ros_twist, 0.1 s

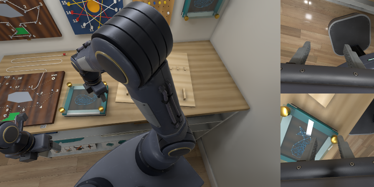R 405 -84 134, 0 1 -100, -100 -4 0, 44. L 311 200 121, 0 0 -100, -35 -94 0, 72. Base. Head -36 58. Camera 28 -39 689, 43 -31 -85, -59 -81 0

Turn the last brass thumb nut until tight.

right_twist: {linear: {x: -0.099, y: -0.215, z: 0.030}, angular: {x: 0.00, y: 0.00, z: 0.00}}
right_gripper: {position: 0.044}
left_twist: {linear: {x: 0.000, y: 0.000, z: 0.000}, angular: {x: 0.00, y: 0.00, z: 0.00}}
left_gripper: {position: 0.072}
cmd_vel: {linear: {x: 0.000, y: 0.000}, angular: {z: 0.00}}
head: {pan: 0.00, tilt: 0.00}
